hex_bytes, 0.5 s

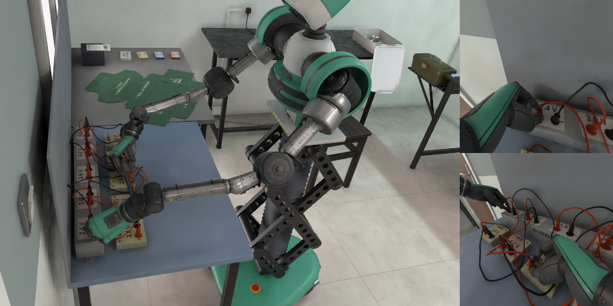R -231 926 1101, 39 76 -51, -80 1 -60, 0, tips 13 36 124, 22 55 126, 6 45 62, -10 44 55, -22 42 50. L -275 885 821, -45 78 43, 68 -2 73, 0, tips 15 -36 124, 16 -57 126, 7 -45 62, -10 -44 55, -22 -42 50. Base. Camera 972, 7 58 81, 99 -12 0

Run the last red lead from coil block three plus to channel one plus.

800800800800800800FFF8178AB77D830748766800800800800800800800800800800800800800800800FFF8067E47EB8088197E4800800800800800800800800800800800800
